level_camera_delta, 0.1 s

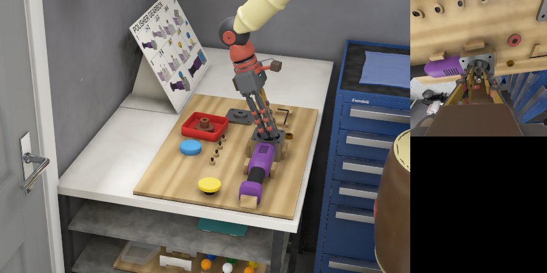R 196 852 1629, 38 91 -15, 37 0 93, 24. Base. Camera 943, 1 48 88, 100 -2 0

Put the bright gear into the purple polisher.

R500508500500500500488 B500500500
